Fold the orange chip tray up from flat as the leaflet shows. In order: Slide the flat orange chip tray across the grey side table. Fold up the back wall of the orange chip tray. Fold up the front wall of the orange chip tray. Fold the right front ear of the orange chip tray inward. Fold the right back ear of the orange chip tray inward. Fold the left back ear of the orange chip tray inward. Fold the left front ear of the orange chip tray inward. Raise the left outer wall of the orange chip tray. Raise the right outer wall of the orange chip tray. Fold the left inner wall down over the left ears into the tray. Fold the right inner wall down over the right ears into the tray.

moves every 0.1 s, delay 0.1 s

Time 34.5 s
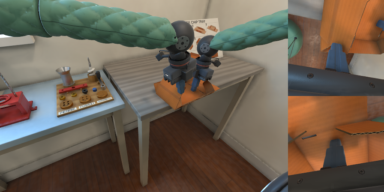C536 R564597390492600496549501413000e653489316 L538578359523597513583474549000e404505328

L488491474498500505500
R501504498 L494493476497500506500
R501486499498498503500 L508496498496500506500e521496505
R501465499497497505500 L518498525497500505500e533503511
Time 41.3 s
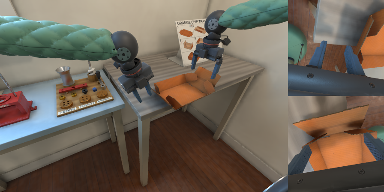C537 R572576397500600500552500414109e655484308 L502582354529594517580466549038e365512311

R500507499
R499516499500499500500 L499499499
R499517499
R499511499500500500485
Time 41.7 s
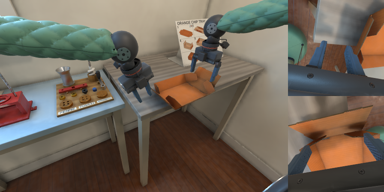C537 R572581397500600500552500415109e655485309 L502582355529594517580466549038e365512311

R498505497
R496506495500500500471 L502498499
R495506495 L514495506499499502500
R495505495500500500488 L526491513497499505500
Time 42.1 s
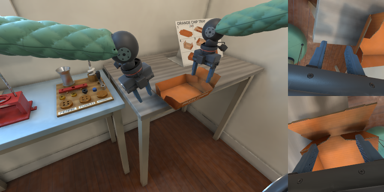C536 R571583397501600500552500415078e655486311 L502581355529594517580466549038e366513311

R496506495 L531489515495500508500e546489525
R496505495501500501489 L526489514495500508500e544487520
R495506495 L515492508497500505500e528493512
R495505495500500500491 Le510502506
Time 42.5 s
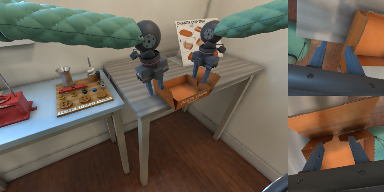C537 R569585395500600501552500415051e654486311 L514578361519598511583478551038e382507319

R496507496
R498505498
hold
R501505499
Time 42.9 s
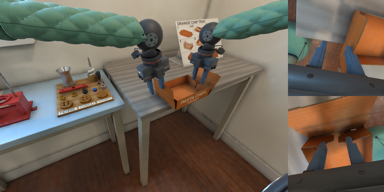C536 R569586395501600501552500415039e654485312 L514578362519598511583479551038e384507320

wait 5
L500498499
hold
hold
hold
L510498507498501504500
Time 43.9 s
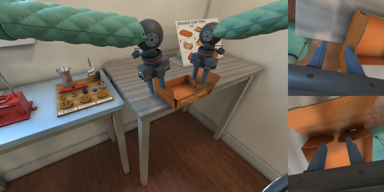C536 R569586395500600500552500415039e654486312 L514578362519598511583479551038e384507321

L519497515496502507500
L522499515496502507500
L518502511497500506500
L513505507497500506500
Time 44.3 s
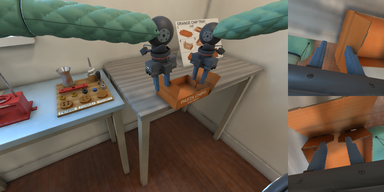C536 R569586395500600500552500415039e653486312 L520577367511599506585488551038e395506325

L509508505497500506500
L506510503496500507500e526502509
L505511502496500507500
L504513501498500505497
